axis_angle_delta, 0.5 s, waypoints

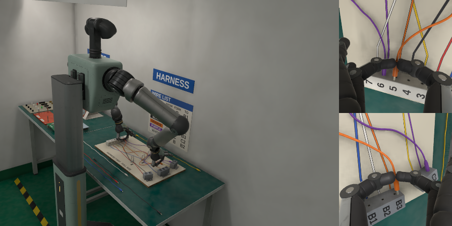R 416 -195 50, 48 19 -86, 87 -4 49, 0, tips 0 -9 129, 23 92 138, 0 8 131, -23 93 137. L 415 210 51, 26 -17 -95, -97 -3 -26, 0, tips 0 11 129, 23 -79 144, 0 -6 131, -23 -78 145. Base. Camera -666 -1316 977, 67 66 -34, 72 -68 9

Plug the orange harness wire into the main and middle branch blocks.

right position: 0.1 0.1 -1.9; rotation: -0.29 -0.96 -0.04 0.6; thumb: 0.0 0.4 -0.2; index: 0.0 0.5 -0.4; middle: 0.0 -0.6 -0.3; ring: 0.0 0.0 0.0
left position: 0.1 -0.1 -2.0; rotation: 0.01 -1.00 -0.02 0.2; thumb: 0.0 -0.9 -0.5; index: 0.0 0.0 0.0; middle: 0.0 1.5 -1.0
base: 0.0 0.0 0.0
